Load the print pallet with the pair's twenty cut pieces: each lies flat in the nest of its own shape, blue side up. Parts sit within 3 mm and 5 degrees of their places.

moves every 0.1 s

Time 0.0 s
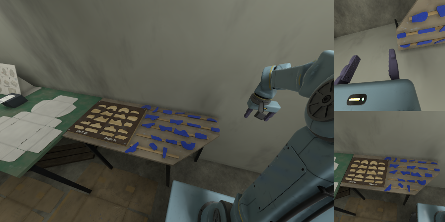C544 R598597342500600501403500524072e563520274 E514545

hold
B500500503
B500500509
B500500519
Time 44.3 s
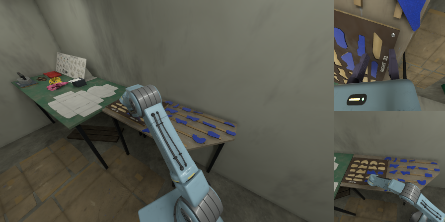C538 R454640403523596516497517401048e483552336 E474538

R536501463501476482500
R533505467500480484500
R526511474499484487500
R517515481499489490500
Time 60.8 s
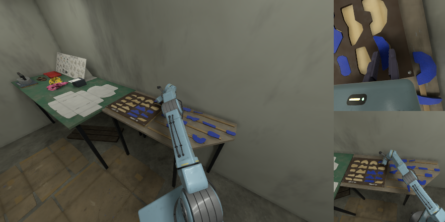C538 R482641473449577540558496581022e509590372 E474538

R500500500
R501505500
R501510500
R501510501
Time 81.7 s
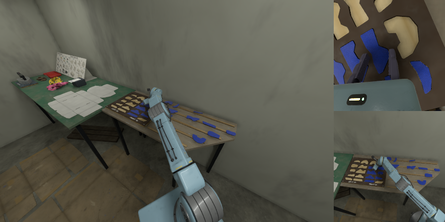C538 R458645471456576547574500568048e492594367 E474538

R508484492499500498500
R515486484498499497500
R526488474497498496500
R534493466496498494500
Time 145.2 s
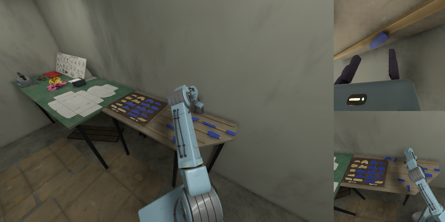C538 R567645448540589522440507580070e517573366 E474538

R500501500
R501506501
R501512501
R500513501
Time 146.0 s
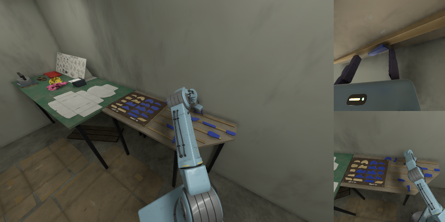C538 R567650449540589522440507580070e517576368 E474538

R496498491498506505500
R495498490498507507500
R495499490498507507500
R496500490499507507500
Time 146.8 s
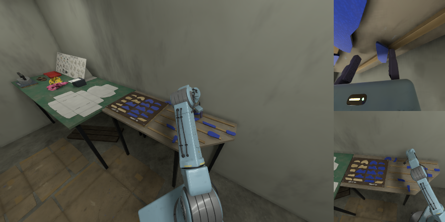C538 R564650440525596511457500590070e521571366 E474538

hold
R500500500
hold
R500500500499501500482
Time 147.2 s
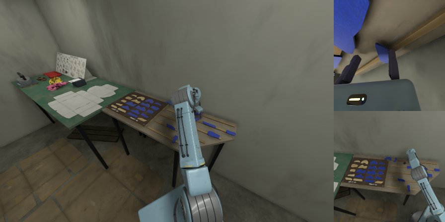C538 R564650440524597511458500591070e521571365 E474538

R500500500499507500500
R501500501500513500470
R500500500500515500500
R501500499500513500500
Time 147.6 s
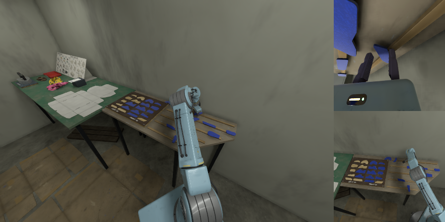C538 R564650440525597506475500597038e520573367 E474538

R501499499500508500500
R501500500
hold
R500501500500500500493
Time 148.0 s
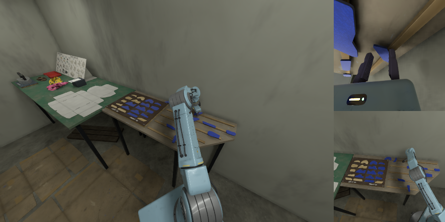C538 R564650440525597505480500598038e519575367 E474538

R500500500
hold
hold
R500500500500500500490
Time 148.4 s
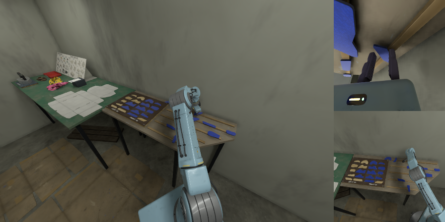C538 R564650440525597505480500598029e519575367 E474538

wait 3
R500500500500500500497
hold
hold
R500494500
R499488499500498500500
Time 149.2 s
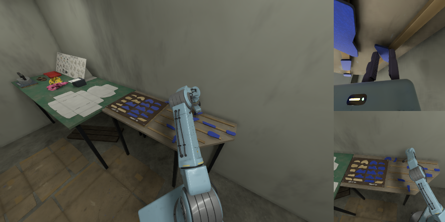C538 R564649440525597505480500598024e519574367 E474538

R490481497499493501500
R477479495497487502500
R463483492496478503500
R453490489495471504500
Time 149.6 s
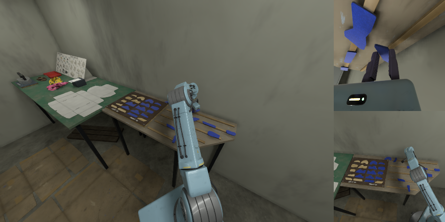C538 R555641438522597506461503592024e516566362 E474538

R445494486495466505500
R440496485495463505500
R439496484496462504500
R438497485498461504500
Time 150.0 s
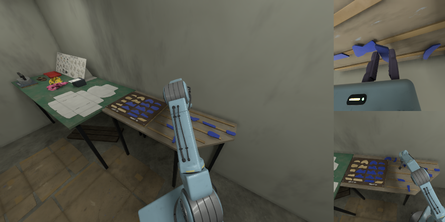C538 R534639432513599508423505564024e511556354 E474538

R439498485499461505500
R440499485499462504500
R439499485500462504500
R439500485501462504500
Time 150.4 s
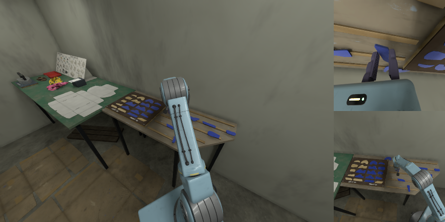C538 R507639425502599510401500511024e508550347 E474538

R439501485503461504500
R440502485504462503500
R440502485505463503500
R441502485506464503500
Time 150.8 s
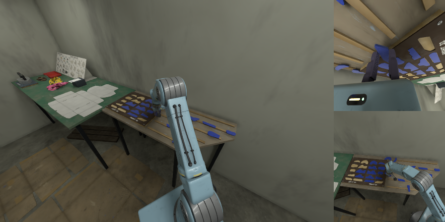C538 R477639418489599513414497448024e506549345 E474538

R445503486506466503500
R452505488506471502500
R465506492505479502500
R477505494503486501500
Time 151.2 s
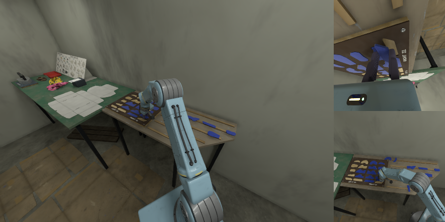C538 R458641413481597514442500418024e502550345 E474538

R489503497502493501500
hold
hold
hold
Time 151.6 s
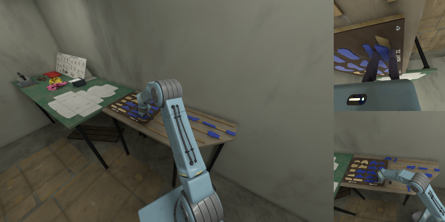C538 R454642412478597515450502413024e502551345 E474538

hold
hold
R500506500
R500510500500500499500
R500510500
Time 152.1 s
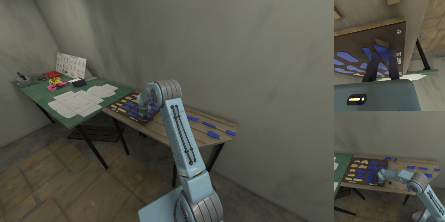C538 R454644412479597514450502413024e501552346 E474538

R500507500
R500507500
R500506500
R500504500
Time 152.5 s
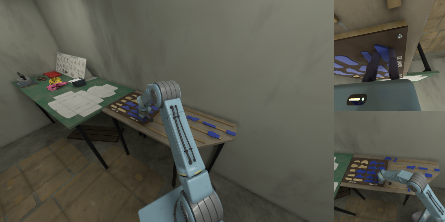C538 R454647412479597515450502413024e500553347 E474538

hold
hold
hold
R500500500500500500505
hold
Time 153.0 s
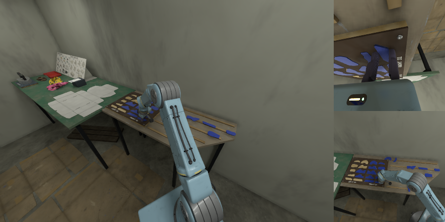C538 R454647412479597515450502413027e500553347 E474538

hold
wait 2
R499499499
hold
hold
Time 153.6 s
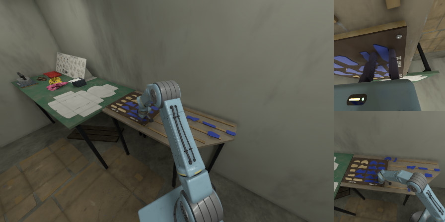C538 R454647412479597515450502413029e500553347 E474538

hold
R500494499
R502488500500500499515
R512485501498500496500
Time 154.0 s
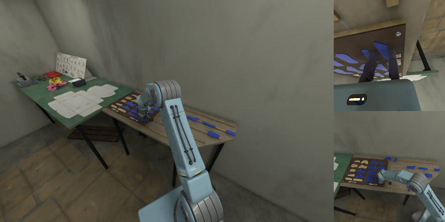C538 R454645411479597515450502413029e501552346 E474538

R524486503495500492500
R539490505491500487500
R550496506489500483500
R558499507487501480500
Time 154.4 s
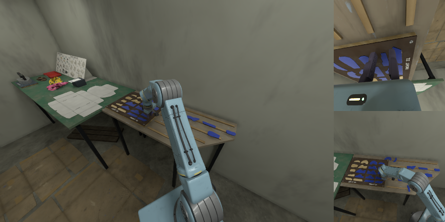C538 R469640413497600504450502413030e502552347 E474538

R564499507486501478500
R567499508485500477500
R567499508485500476500
R566499508486501476500
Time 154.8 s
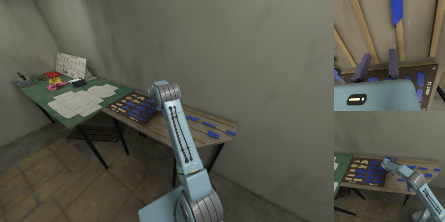C538 R494640416526596486450500414044e502560354 E474538

R566499508486501476500
R566499508485500477500
R563500508485500477500
R558503507487500479500
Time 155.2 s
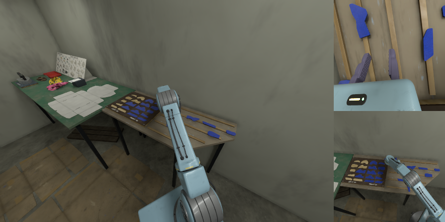C538 R522639420555577467449500414044e503573363 E474538

R551507506489500482500
R539509505492500486500
R525510504494500490500
R512506501497499495500
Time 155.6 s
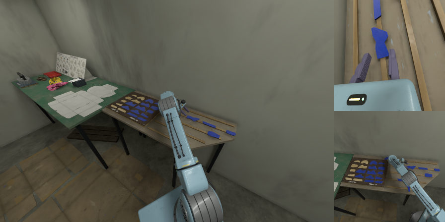C538 R541642422571556457448500415044e504585369 E474538

R505503500
hold
hold
R500506500
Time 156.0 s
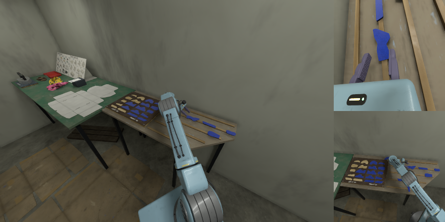C538 R543643423573553456449500414044e505586369 E474538

R500512500500501500500
R500513500
R500510500
R500507499
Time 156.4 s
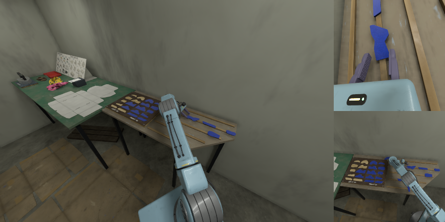C538 R543648423572553456448500415044e505589371 E474538

R500504500
R500501500
hold
R500500500500500500489
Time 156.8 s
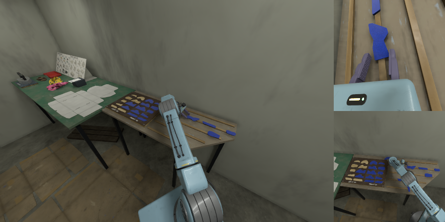C538 R543649422572553456448500415044e505589371 E474538

hold
hold
hold
hold
hold
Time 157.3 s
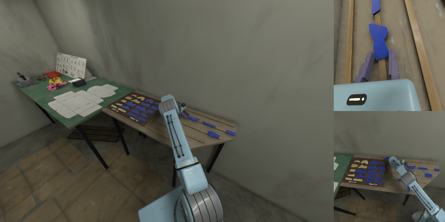C538 R543649422572553456448500415036e505589371 E474538

R500494500
R499487501501500500500
R494480504507503500500
R487476507513507501500
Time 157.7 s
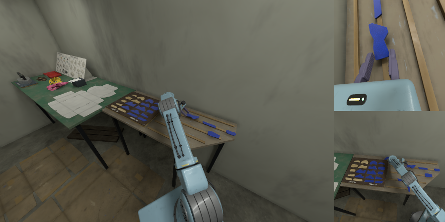C538 R541642424571556457445506417036e505586370 E474538

R478477512521513502500
R471481516527518503500
R466484519531522504500
R464484520532525505500
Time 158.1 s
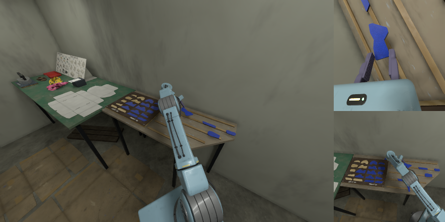C538 R528634431556576467424532444036e504582368 E474538

R463485521530527507500
R462485521529529508500
R463484521527531509500
R462484521525532511500
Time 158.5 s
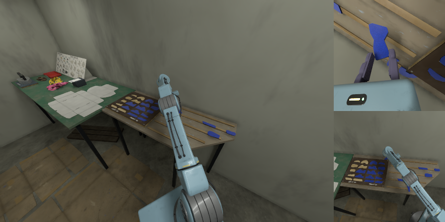C538 R512627440534592483406534497036e505581367 E474538

R462485522523533513500
R462485521521534515500
R463488521518534516500
R462490522516535518500
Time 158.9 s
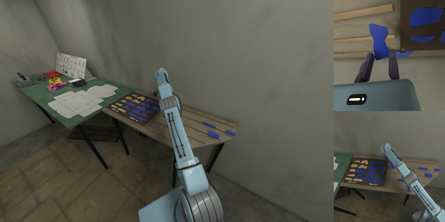C538 R495621449508600501414506551036e506583369 E474538

R461493522513535520500
R462495521511535521500
R463500522509534522500
R462504522507534524500
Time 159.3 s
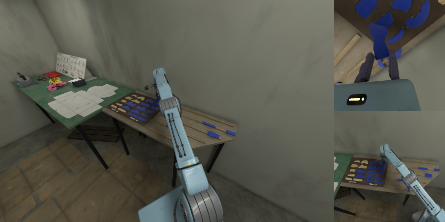C538 R481619456485597517448477582035e505585369 E474538

R461509523505533526500
R461513523503532528500
R461518523500531529500
R462521522498530531500
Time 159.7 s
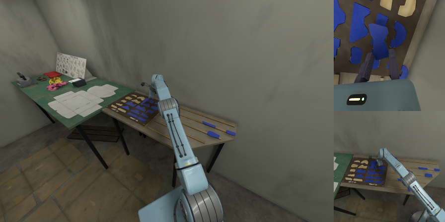C538 R462625467457583536512465593035e503586369 E474538

R462523522496528532500
R463523521495526532500
R467524519494522530500
R472524516494517527500
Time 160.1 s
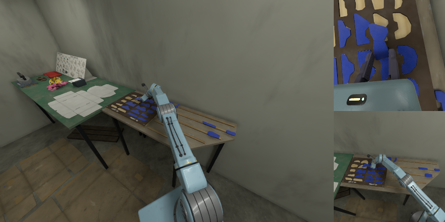C538 R446634475439562549555490583035e501596372 E474538

R480525512495512521500
R486524509497508514500
R493514504499504508500
R497507501
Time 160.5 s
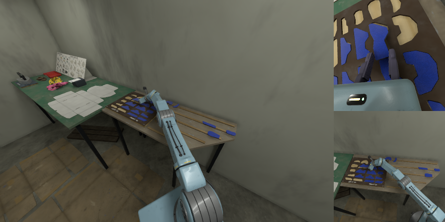C538 R441642478433553553564504577035e500608374 E474538

hold
R500501500
R500502500
R500504500
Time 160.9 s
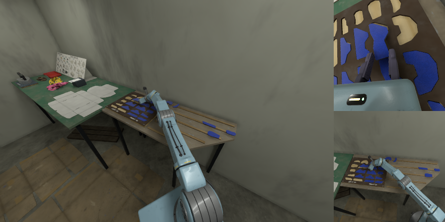C538 R441642478433552553564504577035e500608374 E474538

R499507500
R500508501
R500506501
R500505500
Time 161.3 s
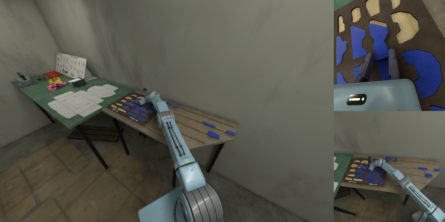C538 R441645478433552553564504577035e500611374 E474538

R500502499501500500500
R500500500
R500500500500500500505
hold
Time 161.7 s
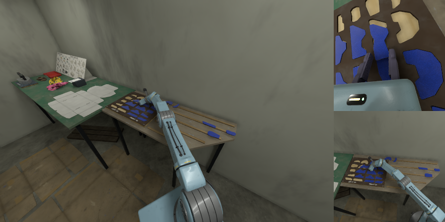C538 R441645478433552553564503577041e500610374 E474538

hold
hold
hold
R500499501
R501499501
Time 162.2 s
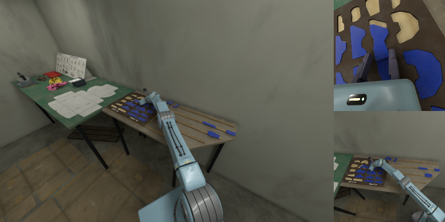C538 R441645479433552553564503577041e500611374 E474538

hold
hold
hold
R500494501
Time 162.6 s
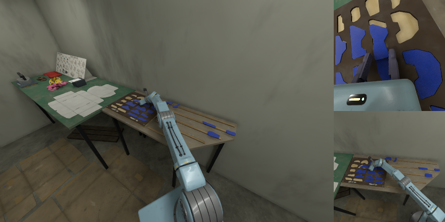C538 R441645479433552553564504577041e500611374 E474538

R501488500501500499500
R507484497504497494500
R516483495508493487500
R526483497512488479500
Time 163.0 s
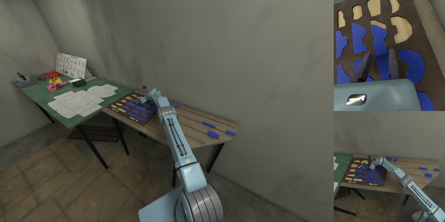C538 R446638477437556553557488581041e502602373 E474538

R532485499516484472500
R537487501518480467500
R539490500517477465500
R541494500516475464500
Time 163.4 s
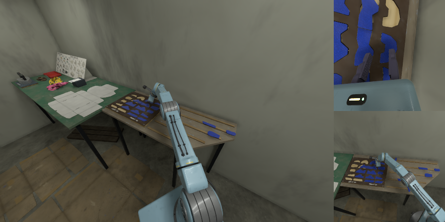C538 R462633478452570552514447584041e505592372 E474538

R541497500514474463500
R541500500512473464500
R541503500510472465500
R542504500509471465500
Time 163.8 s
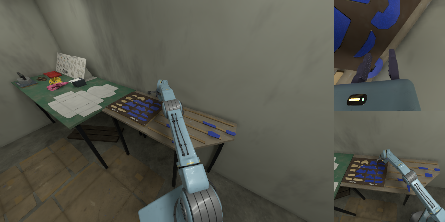C538 R478633478469580551459441569041e509590372 E474538

R540506499507470465500
R541508499504469464500
R541510499502469465500
R537514500500472469500
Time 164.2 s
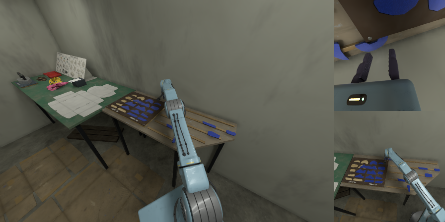C538 R495636478491587548410472534041e512590372 E474538

R532516500499475474500
R523518501498482481500
R516517500498488486500
R508511500499494493500
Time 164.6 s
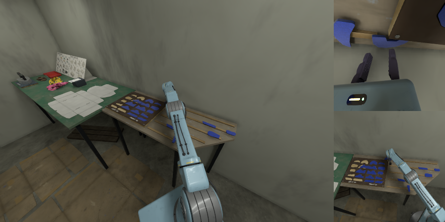C538 R507644478506589545400504505041e513593374 E474538

R502503500500498498500
hold
hold
R500506501
R500512503
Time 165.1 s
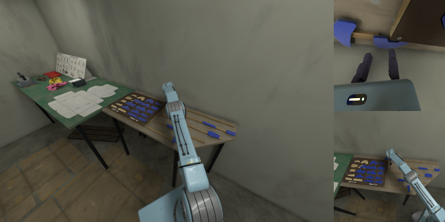C538 R507645478506589545400504504041e513594374 E474538

R500513502
R500509501
R500506500
R500505500
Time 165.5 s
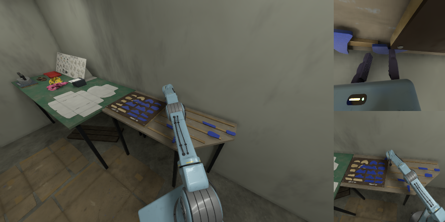C538 R507649479506589545400504504041e513597375 E474538

hold
hold
R500500500500500500491
hold
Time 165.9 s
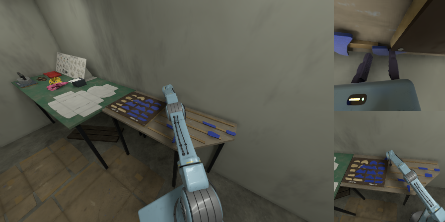C538 R507650479506589545400504504038e513597375 E474538

hold
hold
hold
R500500500500500500497
hold
